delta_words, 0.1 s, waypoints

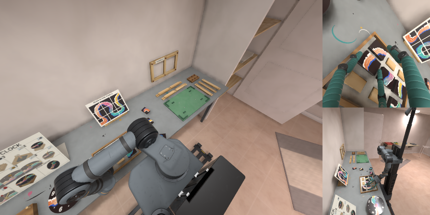R -433 899 224, -49 65 58, -42 -76 50, 89. Base. Head -41 52. Camera 946, 0 78 62, 100 0 0

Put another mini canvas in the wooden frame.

R right 0 tipaway 0 open 3 B500501500 E501500
